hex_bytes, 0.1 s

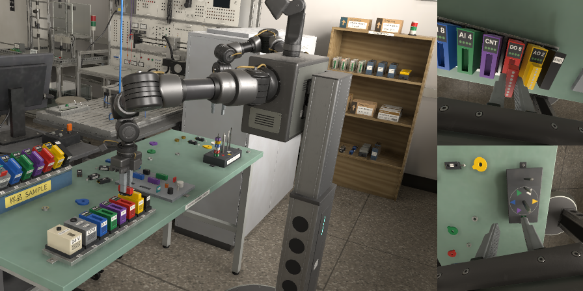R 45 517 2113, 0 100 0, 96 0 -28, 39. L -258 632 1379, 0 100 0, 46 0 89, 16. Base. Camera 761, 3 31 95, 100 -9 0

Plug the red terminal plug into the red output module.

800800800800800800A627FC7FF81F800800800EBA800800800
